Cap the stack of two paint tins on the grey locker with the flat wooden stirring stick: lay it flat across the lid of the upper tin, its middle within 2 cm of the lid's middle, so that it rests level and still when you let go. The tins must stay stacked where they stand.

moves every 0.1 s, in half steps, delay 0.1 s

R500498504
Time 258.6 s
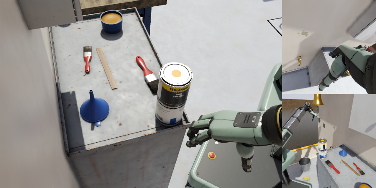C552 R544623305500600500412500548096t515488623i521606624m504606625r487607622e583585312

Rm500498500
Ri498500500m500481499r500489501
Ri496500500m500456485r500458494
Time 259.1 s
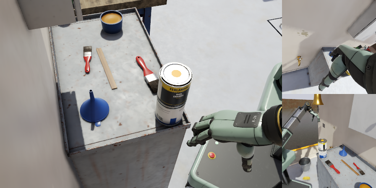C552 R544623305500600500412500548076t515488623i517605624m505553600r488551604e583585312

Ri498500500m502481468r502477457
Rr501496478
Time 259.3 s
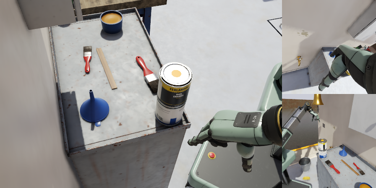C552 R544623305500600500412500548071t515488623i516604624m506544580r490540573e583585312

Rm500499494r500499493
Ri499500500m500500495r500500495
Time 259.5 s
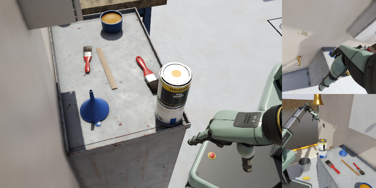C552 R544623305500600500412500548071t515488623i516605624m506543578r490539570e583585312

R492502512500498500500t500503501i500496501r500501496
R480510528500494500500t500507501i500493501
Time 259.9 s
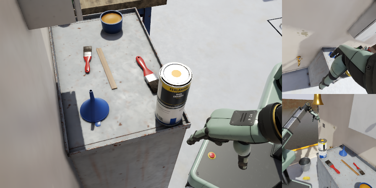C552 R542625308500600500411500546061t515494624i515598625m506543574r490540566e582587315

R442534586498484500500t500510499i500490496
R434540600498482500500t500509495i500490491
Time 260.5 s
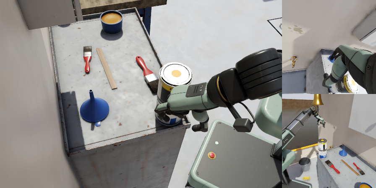C552 R524636334501600500405501530029t516516608i516576608m506543574r490540566e570597341

R430548614500480502500i500497499
R430548614500478500500t500504499i500497500
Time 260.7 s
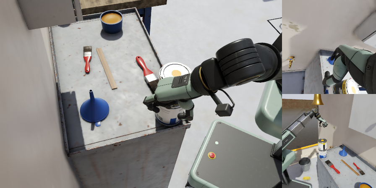C552 R518641344500600500403500524027t517518607i516575608m506543574r490540566e565601350

R432550614500478500500i500497499
R434550616500478502500t500508498i501492497m500500498r500500498
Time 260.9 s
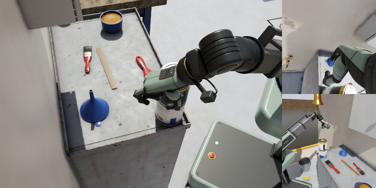C552 R514644351501600500402501519024t516520606i516573608m506543574r490540566e561604360

R436550616500478502500t500502500i500499500m500500501r500499500
R436552616500478502500t500502500i500496500m500500499r500500499
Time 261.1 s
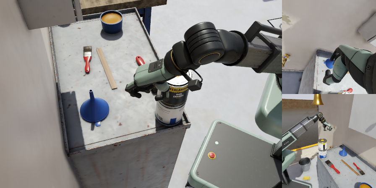C552 R507649362501600500401501511018t516523606i517570607m506543574r490540565e557608369

R436554616500478500500t500498501i499503502m500500501r500500501
R438554618500478502500
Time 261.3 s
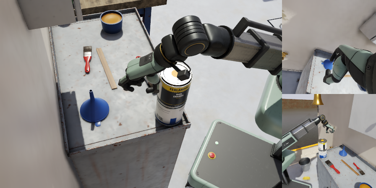C552 R502654372501600500400501505019t516522606i517570607m506543574r490540565e552612379

R440554618500478502500
R442554618500478502500i500501500
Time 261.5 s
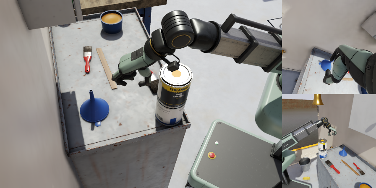C552 R497659382500600500400500498021t516522606i517572608m506543574r490540566e548616388

R442556616500478500500
R444558616500478500500
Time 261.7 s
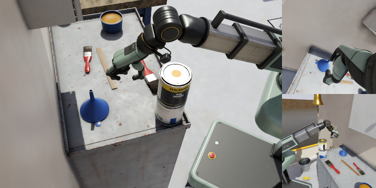C552 R492664391500600500400500492021t516522606i517572608m506543574r490540566e543620398

R446560618500478500500
R448562618500480500500
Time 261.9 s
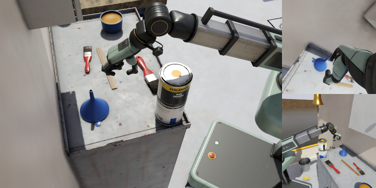C552 R488668398501600500401501487021t516522606i517572608m506543574r490540566e539624407

R450562616500480502500
R452564616500482502500
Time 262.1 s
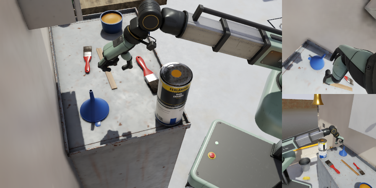C552 R484673408500600500402500481021t516522606i517572608m506543574r490540566e534629417

R454568616500482500500
R456570614500484500500
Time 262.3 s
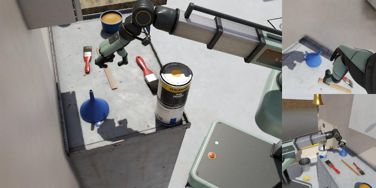C552 R480678417500600500403500476021t516522606i517572608m506543574r490540566e530633426

R458576612500484500500
R462580610500486500500
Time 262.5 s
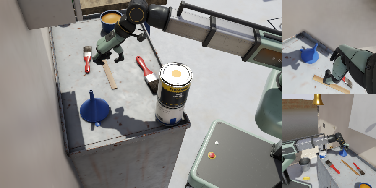C552 R476685427500600500404500471021t516522606i517572608m506543574r490540566e526639435

R468582602500488500500
R474582588
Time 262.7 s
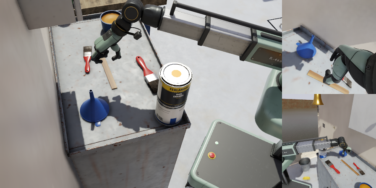C552 R473694438501600499406500467021t516522606i517572608m506543574r490540566e522644443

R480576570500496502500
R486570552
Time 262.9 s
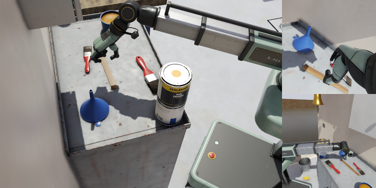C552 R471699442500600499406500466021t516522606i517572608m506543574r490540566e520650449

R492558534
R496544518
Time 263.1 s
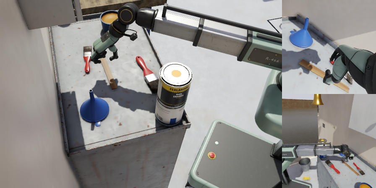C552 R471704445500600499406500465021t516522606i517572608m506543574r490540566e519655452

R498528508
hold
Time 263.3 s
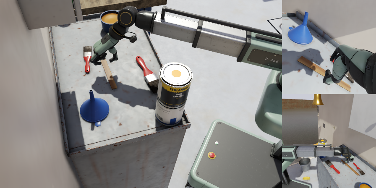C552 R470707446500600499406500465021t516522606i517572608m506543574r490540566e519658453

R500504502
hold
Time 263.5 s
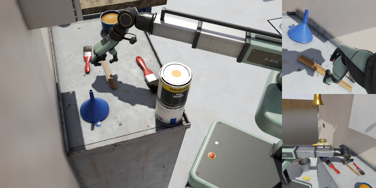C552 R470708446500600499406500466021t516522606i517572608m506543574r490540566e519658453

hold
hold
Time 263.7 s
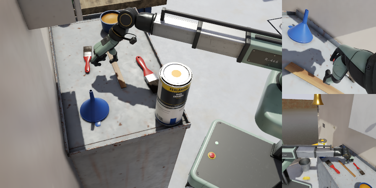C552 R470708446500600499406500466021t516522606i517572608m506543574r490540566e519658453

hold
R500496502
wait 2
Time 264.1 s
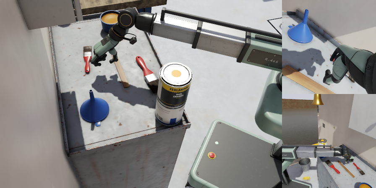C552 R470708446500600499406500466021t516522606i517572608m506543574r490540566e519658453

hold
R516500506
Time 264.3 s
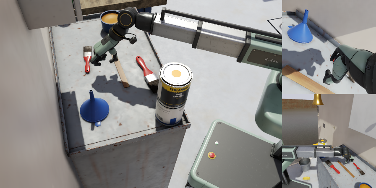C552 R470708446500600499406500466021t516522606i517572608m506543574r490540566e519658453

R532502512
R552504518500502500500
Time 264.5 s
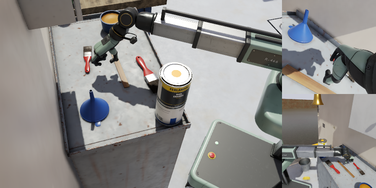C552 R473708447500600499406499466021t516522606i517572608m506543574r490540566e521658454

R562510522
R562528522
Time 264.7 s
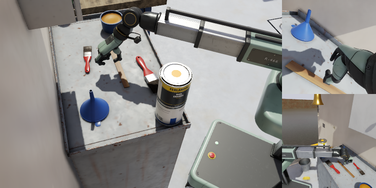C552 R479709449500600499406499466021t516522606i517572608m506543574r490540566e526659454

R552546520500502498500
R534552514
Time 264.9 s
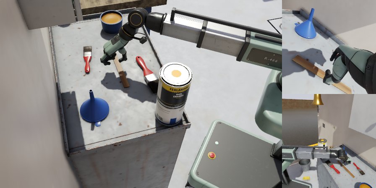C552 R483713451500600500406500467021t516522606i517572608m506543574r490540566e531662456

R518546506500502500500
R506534504500502500500
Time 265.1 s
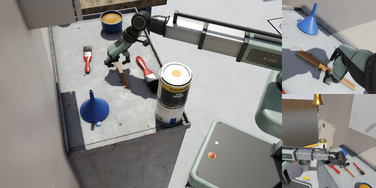C552 R484717451500600499406500467021t516522606i517572608m506543574r490540566e533665456

R502528502
R500520502
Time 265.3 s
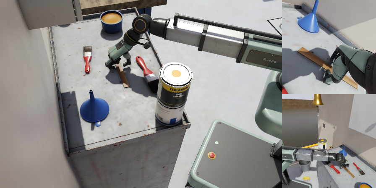C552 R484719451500600499405500468021t516522606i517572608m506543574r490540566e533667456

R500514500
R500508500
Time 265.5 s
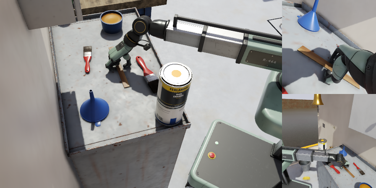C552 R484720451500600500405500468021t516522606i517572608m506543574r490540566e533669456

hold
hold
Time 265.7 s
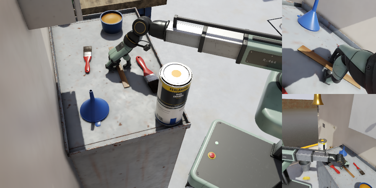C552 R484720451500600499405500468021t516522606i517572607m506543574r490540566e533669456

Rt500502500i500499501
Rt501505500i501496501
hold
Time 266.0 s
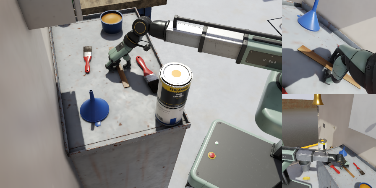C552 R484720451500600499405500468019t517523607i517571607m506543574r490540566e533669456

Ri501495500
Rt500502500i500495500
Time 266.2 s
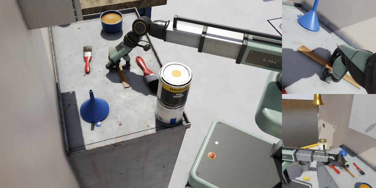C552 R484720451500600499405500468015t517526606i518568607m506543574r490540566e533669456

Ri500495500
Rt500502500i500496501
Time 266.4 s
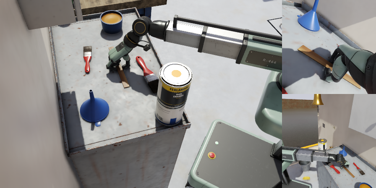C552 R484720451500600499405500468012t517527606i518565607m506543574r490540566e533669456

Rt500503500i500496501
Rt500504500i500495500
Rt500501499i500498499
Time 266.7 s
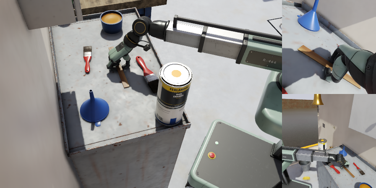C552 R484720451500600499405500468010t517528607i518563608m506543574r490540566e533669456

R502502502t501502498i501497498m500500498r500500498
R502494502t501503498m500500497r500500497
R502482502t501505499i501495499m500500497
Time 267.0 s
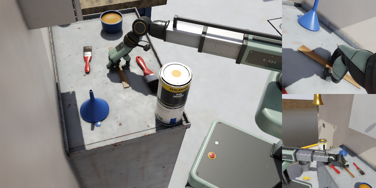C552 R484720451500600500405500468010t518529606i518564607m506543572r490540564e533669456

R500462500t500505498i501494498m500500497r500500497
R500444500i501493498m500500497r500500497
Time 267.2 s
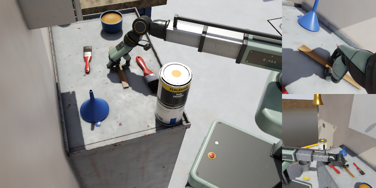C552 R484718451500600500405500468010t518529607i518563608m506543571r490540563e533667456

R502422498t500507497i501492497m500500497
R504404496i501491496m500500497r500500497
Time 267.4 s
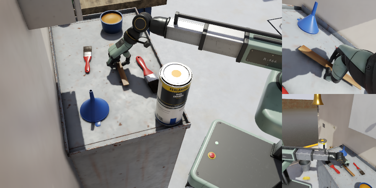C552 R484712451500600500405500468010t518529607i518563608m506543569r490540561e533662456

R508386492
R512376486t500508496m500500497r500501497
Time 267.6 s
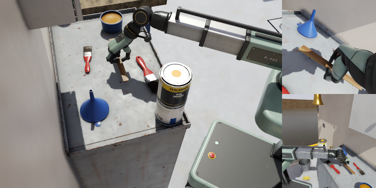C552 R485703450500600500405500468010t518529607i518563608m506543567r490540559e533655455

R518372480
R522372474
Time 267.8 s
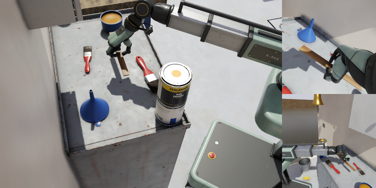C552 R486693449500600500405500468009t518529607i518563608m506543565r490541558e535646454

R530374466m500501498r500501499
R536378460
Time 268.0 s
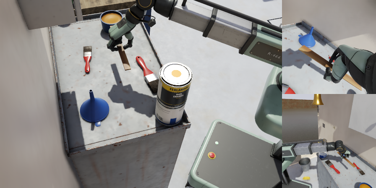C552 R488682446500600500405500468010t518529607i518563608m506544564r490541557e537637452

R542384452
R548390444m500501499r500501499
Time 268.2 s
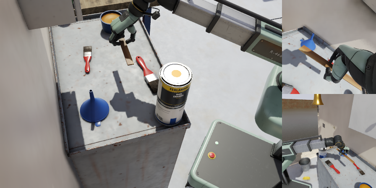C552 R492672442500600500405500468010t518529607i518563608m506544563r490542557e540628448

R556398434
R562408426
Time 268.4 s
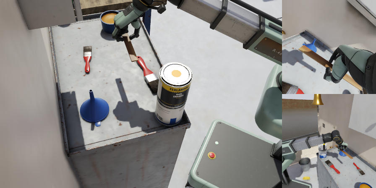C552 R496663437500600500405500468010t518529607i518563608m506545563r490543556e544621444

R568420418
R572430414
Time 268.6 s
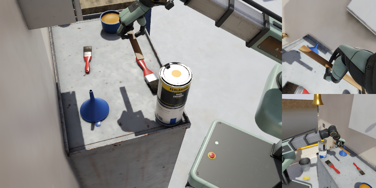C552 R501656430500600500405500468010t518529607i518563608m506545563r490543556e549615438

R576442410
R578450406
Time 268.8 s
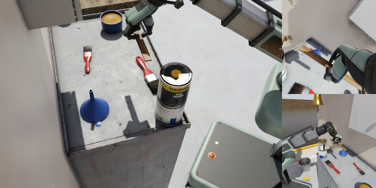C552 R508651423500600500405500468010t518529607i518563608m506545563r490543556e555611431

R580462404
R582470402
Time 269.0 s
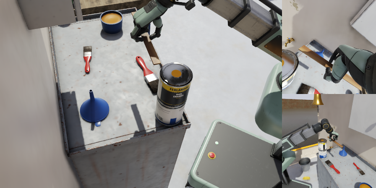C552 R514647414500600500405500468010t518529607i518563608m506545563r490543556e561609424

R584482400
R584492400
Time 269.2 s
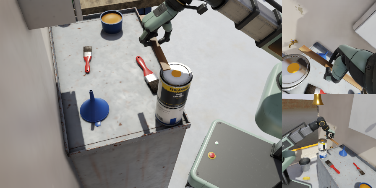C552 R523645404500600500405500468010t518529607i518563608m506545563r490543556e568608417

R578506408
R570518418
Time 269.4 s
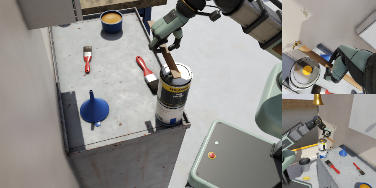C552 R528646397500600500405500468010t518529607i518563608m506545563r490543556e574609411

R554530436
R540538454
